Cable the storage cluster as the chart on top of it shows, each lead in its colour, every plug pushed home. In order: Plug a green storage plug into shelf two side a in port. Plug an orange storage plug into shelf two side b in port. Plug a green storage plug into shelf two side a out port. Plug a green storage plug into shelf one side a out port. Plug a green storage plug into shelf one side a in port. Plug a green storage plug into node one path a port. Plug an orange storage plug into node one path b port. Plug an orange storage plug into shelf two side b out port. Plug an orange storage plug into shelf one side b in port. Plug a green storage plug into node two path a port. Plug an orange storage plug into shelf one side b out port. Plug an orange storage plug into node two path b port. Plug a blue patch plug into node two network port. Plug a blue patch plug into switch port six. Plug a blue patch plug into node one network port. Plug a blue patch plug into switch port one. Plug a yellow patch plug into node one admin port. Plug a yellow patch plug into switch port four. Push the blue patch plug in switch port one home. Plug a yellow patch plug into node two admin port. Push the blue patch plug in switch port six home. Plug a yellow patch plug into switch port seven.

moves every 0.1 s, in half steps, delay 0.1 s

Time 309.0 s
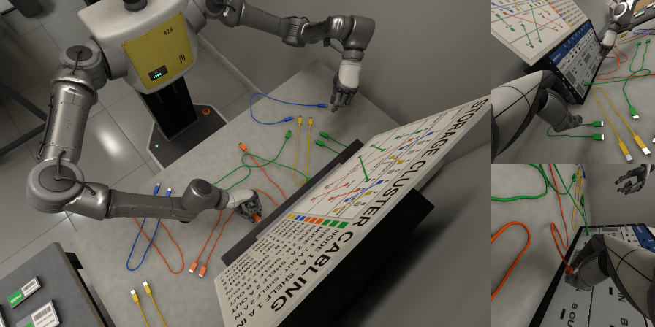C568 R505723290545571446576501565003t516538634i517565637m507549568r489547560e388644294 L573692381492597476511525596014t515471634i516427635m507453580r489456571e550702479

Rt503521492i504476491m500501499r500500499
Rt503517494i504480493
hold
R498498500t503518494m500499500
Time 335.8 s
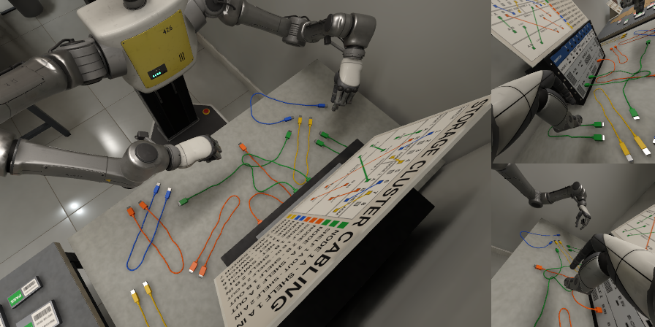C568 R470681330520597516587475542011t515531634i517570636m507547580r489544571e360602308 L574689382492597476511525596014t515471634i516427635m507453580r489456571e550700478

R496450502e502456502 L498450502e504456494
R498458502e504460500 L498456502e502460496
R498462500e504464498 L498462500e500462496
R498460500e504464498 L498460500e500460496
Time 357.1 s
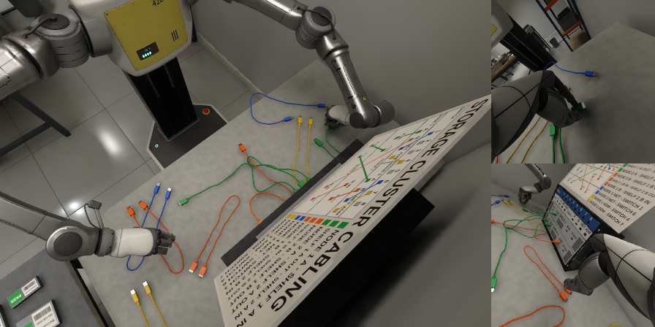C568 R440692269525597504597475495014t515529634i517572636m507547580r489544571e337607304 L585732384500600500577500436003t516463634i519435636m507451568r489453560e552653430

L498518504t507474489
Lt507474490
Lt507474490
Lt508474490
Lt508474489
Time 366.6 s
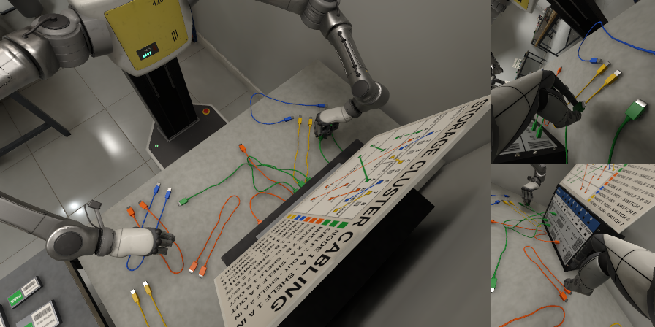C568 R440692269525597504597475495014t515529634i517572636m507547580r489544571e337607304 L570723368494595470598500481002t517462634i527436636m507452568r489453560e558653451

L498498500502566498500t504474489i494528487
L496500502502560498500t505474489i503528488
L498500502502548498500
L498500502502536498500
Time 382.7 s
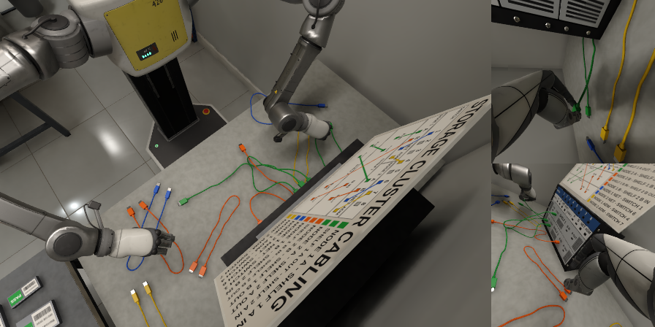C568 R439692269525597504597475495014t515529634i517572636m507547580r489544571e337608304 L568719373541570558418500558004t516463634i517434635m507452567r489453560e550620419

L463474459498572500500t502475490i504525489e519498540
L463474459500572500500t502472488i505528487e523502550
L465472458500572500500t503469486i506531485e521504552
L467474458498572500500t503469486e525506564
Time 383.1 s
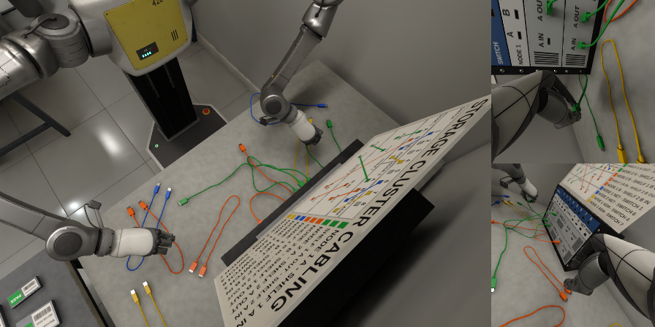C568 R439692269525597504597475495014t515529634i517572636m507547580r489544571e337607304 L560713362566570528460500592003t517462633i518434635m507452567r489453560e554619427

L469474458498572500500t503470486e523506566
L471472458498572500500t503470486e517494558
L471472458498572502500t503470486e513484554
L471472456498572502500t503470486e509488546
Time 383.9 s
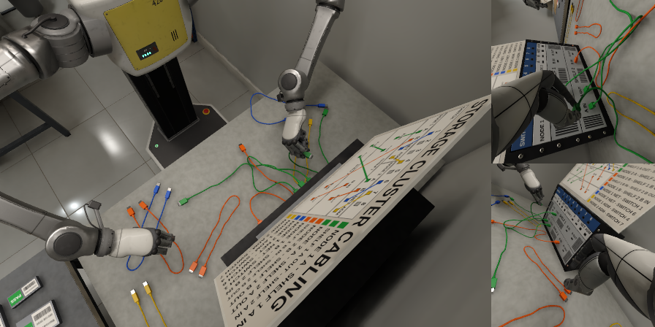C568 R439692269525597504597475495014t515529634i517572636m507547580r489544571e337607304 L546702340557569456560501580003t517462633i517434635m507452567r489453560e560616448

L517492458500534502500t503470486
L527498456498518502500t503470486
L529502462498508502500t503470486
L522502474t503470486
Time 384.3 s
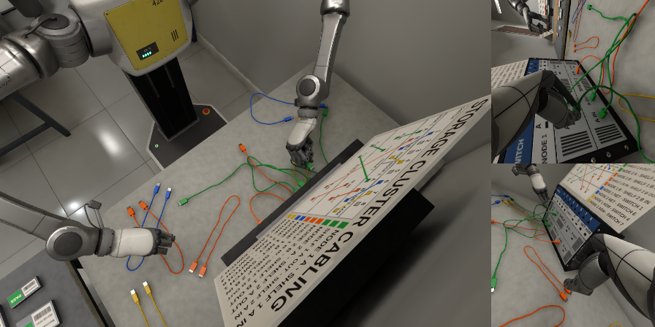C568 R440692269525597504597475495014t515529634i517572636m507547580r489544571e337607304 L549700330545570444576502564003t517462633i517434635m507452567r489453560e561626450

Lt503470486
Lt502473489i505528487
Lt501481493i503521492
Lt500488496i502514495m500499499r500500499
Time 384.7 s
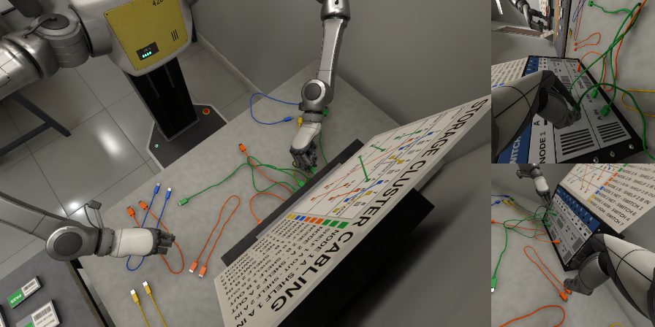C568 R439692269525597504597475495014t515529634i517572636m507547580r489544571e337607304 L551701327545570444577502564003t517462633i517434635m507452567r489453560e561629448

L504498500t500488496
L510498496500500504500t500487496
L512498494500500506500t500487495m500500501r500500501
L510496492t500486495i502513495
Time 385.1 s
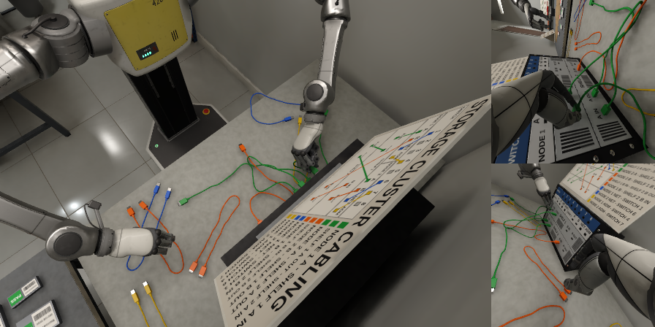C568 R439692269525597504597475495014t515529634i517572636m507547580r489544571e337607304 L552701326543571444577503564005t516463634i517435635m507451566r489453559e561630448

L508498492t500486495
L508498492t500486496
L508498494t500487496
Lt501483494i503517494
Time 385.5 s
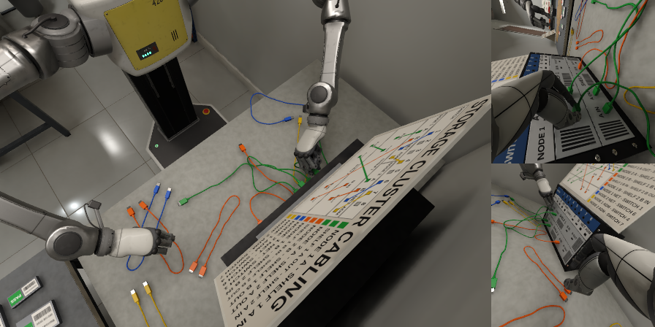C568 R439692269525597504597475495014t515529634i517572636m507547580r489544571e337607304 L553701325542571444577504564004t516463633i517434634m507451567r489453560e560632447

Lt501479493i503520493
L504500500t502476491i504523491
Lt502473489i505526489
Lt503471487i506529486
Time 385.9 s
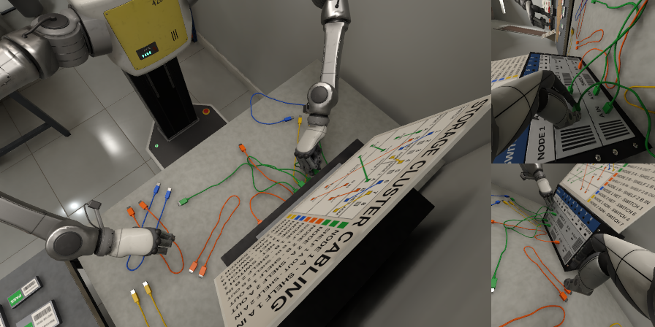C568 R439692269525597504597475495014t515529634i517572636m507547580r489544571e337608304 L553701324543571444577504564004t516463633i517435635m507451567r489453560e560632447

Lt503469486i506531485
Lt503470486
Lt503470486
Lt503470486
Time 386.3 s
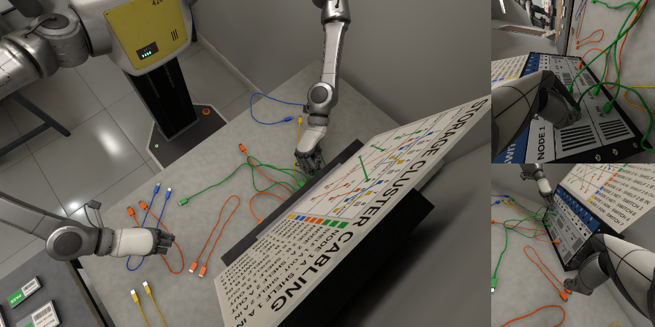C568 R439692269525597504597475495014t515529634i517572636m507547580r489544571e337607304 L554701324543571444577504564003t517462633i517435635m507451567r489453560e560632447

Lt503470487
Lt503470487
Lt503470487
Lt503470486
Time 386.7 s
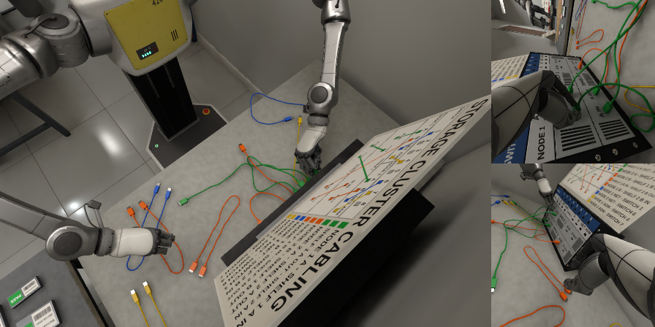C568 R439692269525597504597475495014t515529634i517572636m507547580r489544571e337607304 L554701324543571444577504564003t517462633i517435635m507451567r489453560e560632447

Lt503470486
Lt503470486
L506500498t503470487
L510502494t503470487
L514502490t503470487
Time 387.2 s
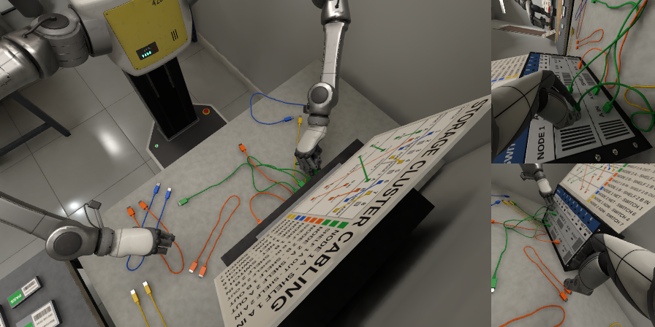C568 R439692269525597504597475495014t515529634i517572636m507547580r489544571e337607304 L554701324543571444577504564003t517462633i517435635m507451567r489453560e560632447

L516502488t503470487
Lt503470487
L510502494t503469486i505530486
Lt503469486
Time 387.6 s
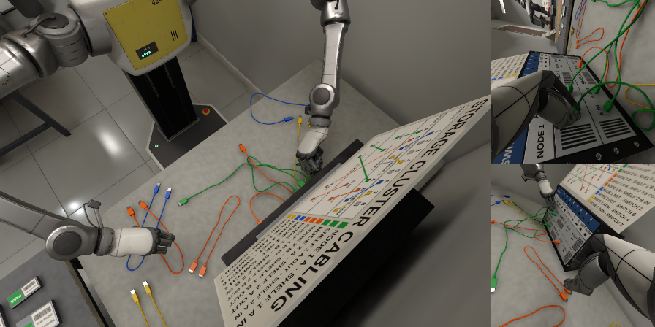C568 R439691269525597504597475495014t515529634i517572636m507547580r489544571e337608304 L555701323542571444577504564003t517462633i518434635m507451567r489453560e560633446

Lt503469486
Lt503470486
L512504492t503470486
L514506488t503470486
L514506488t503470486
Lt503470486
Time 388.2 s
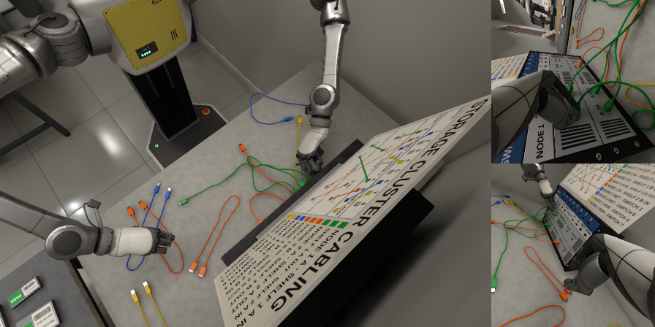C568 R439691269526597504597475495014t515529634i517572636m507547580r489544571e337608304 L555701323542571444577504564003t517462633i518435634m507451567r489453560e560634446

Lt503470487
Lt503470487
Lt503470487
L508502496t503470487
L500498504t503470487
L498498504t503470486
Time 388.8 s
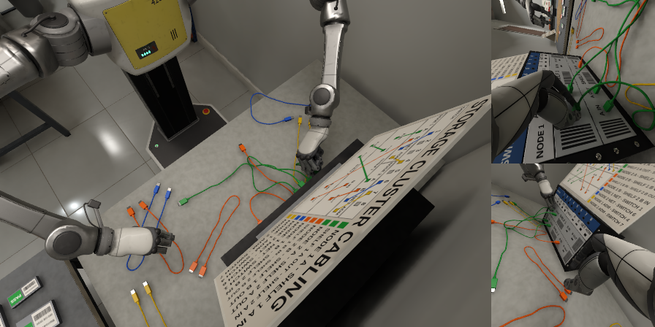C568 R439692269525597504597475495014t515529634i517572636m507547580r489544571e337608304 L555701323542571444577504564003t517462633i518434635m507451567r489453560e560634446

Lt503469486
Lt503469486
Lt503469486
Lt503473489i504526489
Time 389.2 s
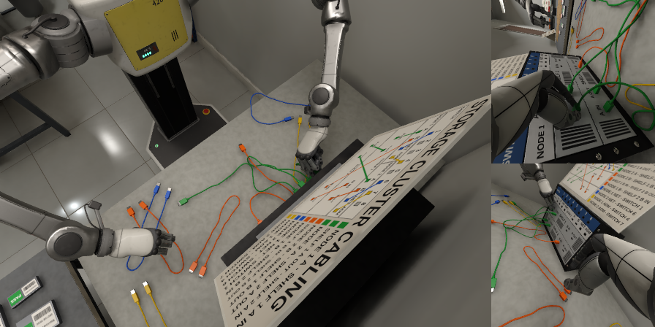C568 R439692269525597504597475495014t515529634i517572636m507547580r489544571e337607304 L554701323543571444577504564003t517462633i518435635m507451567r489453560e560633446

Lt501488496i501511496
Lt500501500i499500500
Li499500500
Lt500501500i500499500
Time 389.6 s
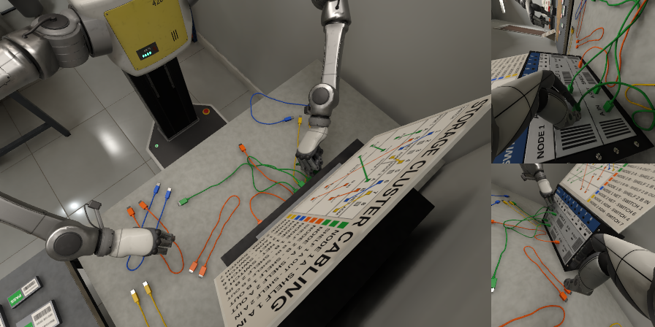C568 R439692269525597504597475495014t515529634i517572636m507547580r489544571e337607304 L554701324543571444577504564005t516463633i517434635m507451568r489453560e560632446

hold
L500498504t500501500i501499500
L490490514
L480478526
L475468540500496500500
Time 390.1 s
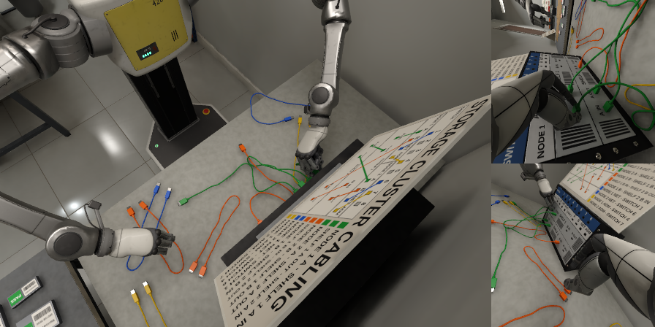C568 R440692269525597504597475495014t515529634i517572636m507547580r489544571e337607304 L554700324543571444577504564008t516465633i518431635m507451568r489453560e560631447

L471462548500492500500t500501500m500501501r500501501
L481472550500476500500t500503500i499500500m500501506r500502505
L497486546500460500500t500503501r500503507
L509494546500444500500i499499500m499500506r500503507e482416468
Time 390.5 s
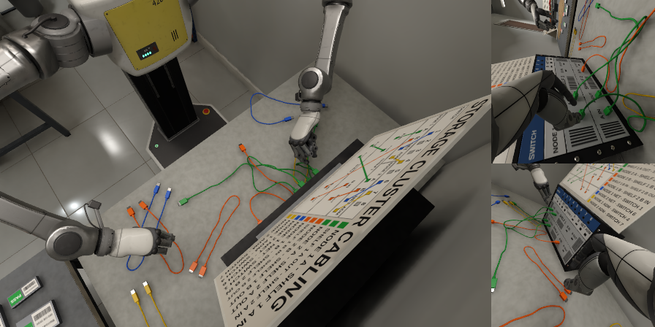C568 R439692269525597504597475495014t515529634i517572636m507547580r489544571e337607304 L549694334548571448571504571008t516466633i518431635m507452569r489454562e560618452

L517500552502434500500i499499500r500501506e479436458
L523504556502430498500e490478470
L523512556502430498500m500500502e498516472
L523522558504430498500m500500502r500500501
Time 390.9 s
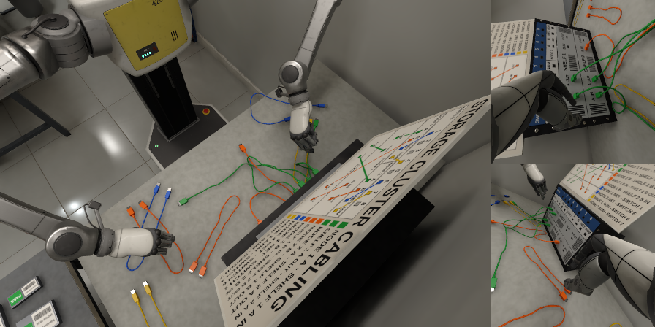C568 R439692269525597504597475495014t515529634i517572636m507547580r489544571e337608304 L553694345565571474532505595011t515468634i517430635m507452575r489456570e558606447

L523528556504428498500m500500502
L523530552502428498500m500500502
L521534552502430498500m500500502e489530442
L523538554502430500500m500500502e487532444
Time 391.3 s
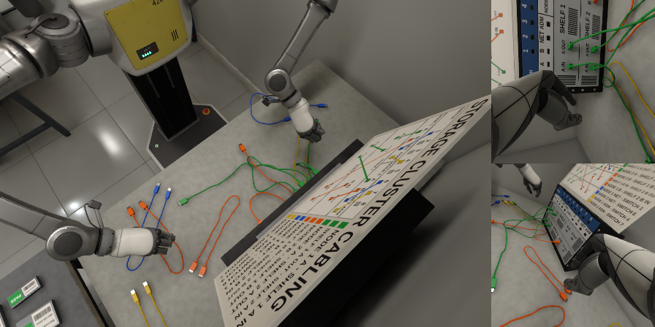C568 R440692269525597504597475495014t515529634i517572636m507547580r489544571e337607304 L559699359569571512481503598011t515468634i516430635m507452577r489456571e557611440

L527544554502428500500m500500502e489540450
L529552554502428500500e491550456
L527556552502430500500e491556462
L527558552502434500500m500501501e489548464
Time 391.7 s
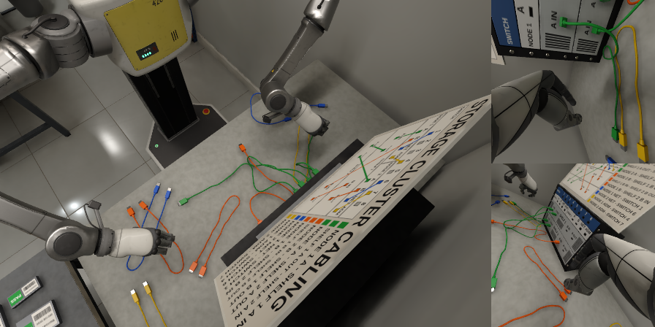C568 R439692269525597504597475495014t515529634i517572636m507547580r489544571e337607304 L564709372554571545434502575011t515468634i516430635m507452579r489456571e555619431

L525556548502440500500e492542472
L518542534500454502500
L512530524500470502500
L506516514500484500500
